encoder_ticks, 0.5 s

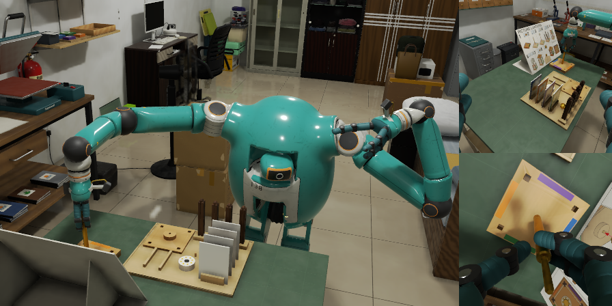R joints 82 77 -58 70 -88 93 161, 550 -461 141, 2 1 -100, 86 51 2, 8, tips 0 -13 145, 12 7 144, -12 18 147. L joints 34 60 63 142 -60 89 -71, 279 247 414, 59 -75 -29, -78 -62 2, 126, tips 0 75 145, 12 -74 147, -12 -74 147. Torso joints 452. Base. Camera 1492 263 873, -88 -27 -40, -31 95 4
2986,2925,1384,2839,1045,3104,3879,8,0,-13,145,12,7,144,-12,18,147,2439,2732,2760,3663,1361,3064,1236,126,0,75,145,12,-74,147,-12,-74,147,452,0,0,2048

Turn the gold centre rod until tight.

2987,2913,1393,2815,1036,3111,3151,9,0,-13,145,12,12,146,-12,14,147,2439,2732,2759,3664,1361,3063,1236,126,0,75,145,12,-74,147,-12,-74,147,452,0,0,2048
